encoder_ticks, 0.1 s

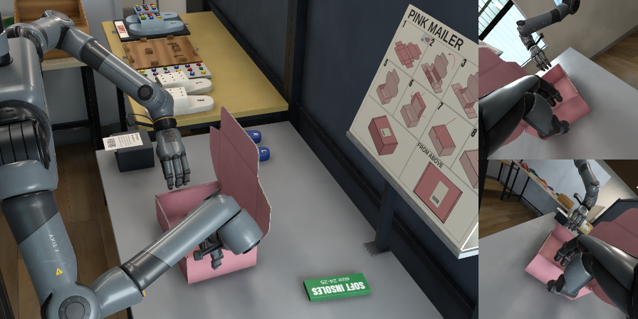R joints 3 39 -11 113 85 -84 -66, 432 -177 105, -1 20 -98, -6 98 20, 42, tips 17 18 123, 26 76 124, 6 76 124, -15 76 121. L joints 32 78 -58 123 110 -36 -59, 411 143 105, 0 -20 -98, -7 98 -20, 42, tips 17 -17 123, 26 -75 125, 6 -76 124, -15 -76 121. Torso joints 742. Base. Camera 154 -1181 1053, 27 79 -55, 95 -32 1
2083,2494,1920,3333,3015,1092,1293,42,17,18,123,26,76,124,6,76,124,-15,76,121,2408,2932,1383,3445,3301,1635,1375,42,17,-17,123,26,-75,125,6,-76,124,-15,-76,121,742,0,0,2048

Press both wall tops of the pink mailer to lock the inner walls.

2082,2487,1908,3311,3006,1102,1273,42,17,17,123,26,76,124,6,76,124,-15,76,121,2398,2911,1373,3425,3289,1641,1361,42,17,-18,123,26,-75,124,6,-76,124,-15,-75,122,742,0,0,2048
